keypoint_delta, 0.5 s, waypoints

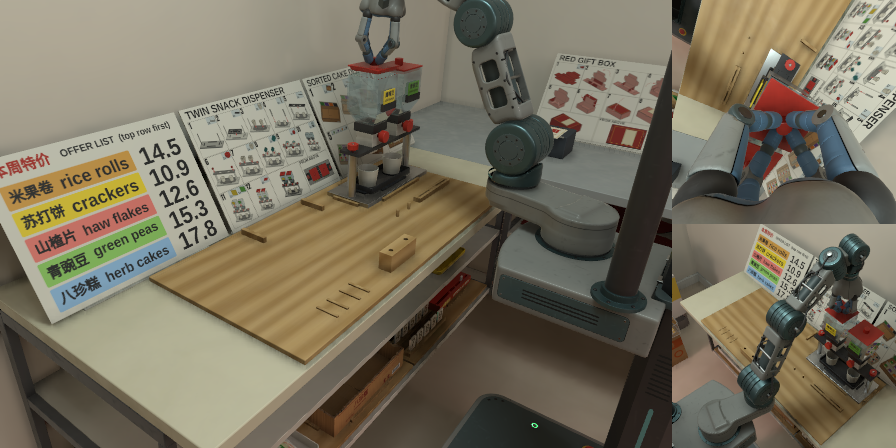R 99 243 1373, -12 99 1, -63 -8 77, 15, tips 0 -17 156, 17 0 157, 0 17 157, -17 0 157. Base. Camera 607, 1 45 89, 100 -2 0

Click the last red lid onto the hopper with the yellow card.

R499510500491498511508500488t500519489i467499476m500467476r533499477 B500500500
